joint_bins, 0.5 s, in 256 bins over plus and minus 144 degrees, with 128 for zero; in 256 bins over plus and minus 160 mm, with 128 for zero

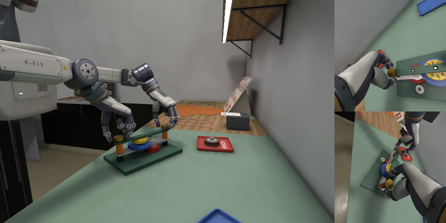R joints 96 45 -101 114 78 -48 23, 508 -74 921, -1 -1 -100, 62 79 -1, 37, tips 15 21 124, 24 73 126, 7 73 125, -10 40 65, -21 39 59. L joints 81 34 -81 96 54 -70 52, 626 88 922, 0 0 -100, -97 24 0, 37, tips 15 -21 124, 24 -73 125, 6 -73 125, -10 -40 65, -21 -38 58. Torso joints 639. Base. Camera 781 -603 1121, -20 96 -20, 98 20 0

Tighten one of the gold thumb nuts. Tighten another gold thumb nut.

118 123 141 112 156 111 70 72 128 132 128 127 123 128 128 124 128 128 128 128 128 128 128 128 117 128 121 121 103 163 74 128 123 128 128 132 128 128 131 128 128 127 128 128 127 130 127 128 128 128
